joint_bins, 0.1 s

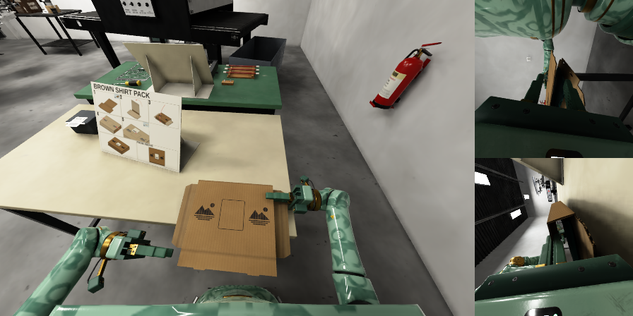R joints 8 3 10 93 132 -117 -144, 403 -106 866, 8 100 0, 11 -1 -99, 2. L joints -16 32 4 104 154 -111 15, 244 197 850, -11 -99 -6, 19 4 -98, 40. Torso joints 312. Base. Head 0 49. Camera 154 0 1345, 66 0 -75, 0 -100 0

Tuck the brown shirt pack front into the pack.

128 128 128 128 128 128 128 0 127 123 126 131 122 133 129 92 128 128 128 128 128 128
